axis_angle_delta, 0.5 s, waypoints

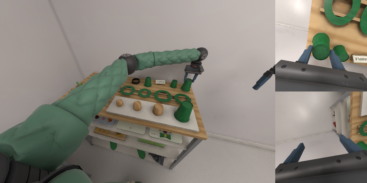R 639 -522 242, 0 0 -100, 0 100 0, 110. L 870 -236 102, 0 0 -100, 1 100 0, 54. Base. Head 14 39. Camera 146 14 519, 74 19 -64, 25 -97 -1

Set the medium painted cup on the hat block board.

right position: 0.0 0.0 0.1
left position: -7.3 5.4 5.4; rotation: -0.73 -0.48 0.48 0.1; gripper: 5.2
base: 0.0 0.0 0.0
head: 0.1 0.0
